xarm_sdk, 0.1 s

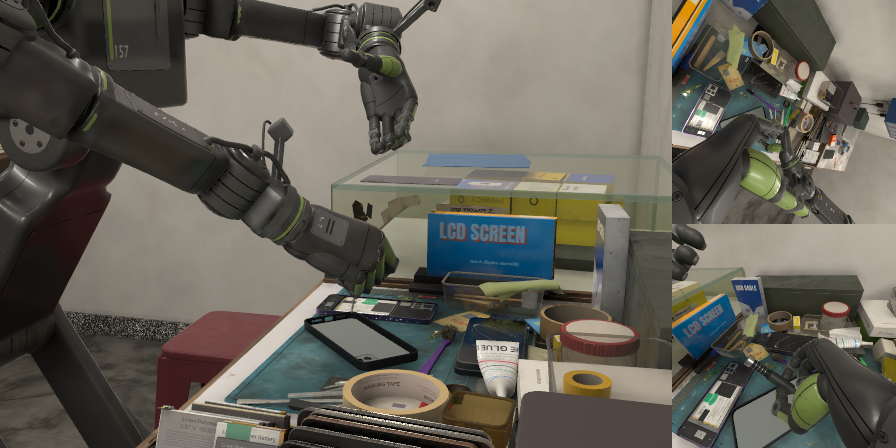R 455 -102 91, 0 65 -76, 100 0 0, 3, tips 18 33 108, 19 55 109, 6 46 62, -10 43 55, -22 42 50. L 447 -22 309, -12 -99 -6, -54 1 84, 96, tips 15 12 123, 21 -106 124, 4 -106 125, -13 -107 122, -28 -104 102. Base. Camera 690 -953 349, -29 93 -21, 95 30 -1
right.set_servo_cartesian([454.8, -101.5, 90.5, -179.9, -40.5, 89.9])
right.set_gripper_position(25)
right.move_thumb(17.6, 32.5, 107.6)
right.move_index(18.6, 54.9, 108.8)
right.move_middle(6.4, 45.6, 62.4)
right.move_ring(-9.8, 43.4, 55.1)
right.move_little(-21.6, 42.2, 49.9)
left.set_servo_cartesian([447.4, -21.8, 308.7, 94.4, -32.1, -9.2])
left.set_gripper_position(850)
left.move_thumb(15.1, 12.0, 123.1)
left.move_index(21.1, -105.7, 124.2)
left.move_middle(4.0, -106.2, 125.3)
left.move_ring(-12.6, -106.9, 121.5)
left.move_little(-28.1, -104.4, 102.2)
base.move(0.0, 0.0, 0.0)

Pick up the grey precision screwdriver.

right.set_servo_cartesian([454.7, -101.7, 90.6, -179.9, -40.4, 89.9])
right.set_gripper_position(0)
right.move_thumb(16.8, 40.2, 102.2)
right.move_index(21.7, 40.5, 100.1)
right.move_middle(6.4, 45.7, 62.6)
right.move_ring(-10.0, 43.5, 54.9)
right.move_little(-21.9, 42.2, 49.8)
left.set_servo_cartesian([451.1, 7.7, 283.5, 115.0, -38.6, -25.5])
left.move_thumb(15.0, 11.9, 123.1)
left.move_index(21.1, -105.6, 124.3)
left.move_little(-28.2, -104.4, 102.2)
base.move(0.1, 0.0, 0.0)
